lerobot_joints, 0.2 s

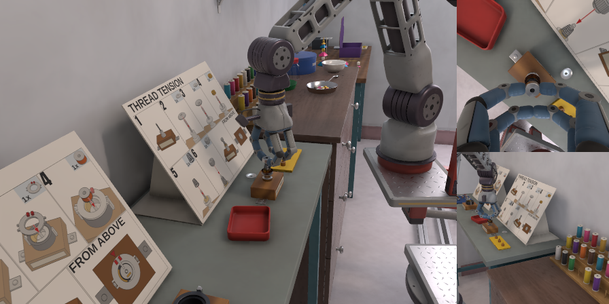R joints -37 20 102 0 58 94, 731 315 74, 0 0 -100, 55 -83 0, 16, tips 19 -16 130, 18 16 130, -18 7 126, -18 -6 126. Torso joints 276. Base. Camera 729 1150 484, 12 -90 -41, -99 -10 -7
{"j1.pos": -37.3, "j2.pos": 19.9, "j3.pos": 102.3, "j4.pos": 0.0, "j5.pos": 58.0, "j6.pos": 93.6, "grip.pos": 13, "thumb_x.pos": 18.9, "thumb_y.pos": -16.2, "thumb_z.pos": 130.3, "index_x.pos": 18.4, "index_y.pos": 15.9, "index_z.pos": 130.5, "middle_x.pos": -18.4, "middle_y.pos": 6.9, "middle_z.pos": 125.8, "ring_x.pos": -18.4, "ring_y.pos": -6.2, "ring_z.pos": 125.6, "t1.pos": 276.0, "forward.pos": 0.0, "left.pos": 0.0, "turn_left.pos": 0.0}

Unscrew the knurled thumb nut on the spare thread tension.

{"j1.pos": -36.3, "j2.pos": 20.2, "j3.pos": 101.9, "j4.pos": 0.1, "j5.pos": 58.2, "j6.pos": 62.9, "grip.pos": 1, "thumb_x.pos": 18.8, "thumb_y.pos": -7.6, "thumb_z.pos": 126.1, "index_x.pos": 18.4, "index_y.pos": 3.2, "index_z.pos": 124.1, "middle_x.pos": -18.4, "middle_y.pos": 4.3, "middle_z.pos": 124.4, "ring_x.pos": -18.4, "ring_y.pos": -3.2, "ring_z.pos": 124.5, "t1.pos": 276.0, "forward.pos": -0.1, "left.pos": -0.1, "turn_left.pos": 0.0}
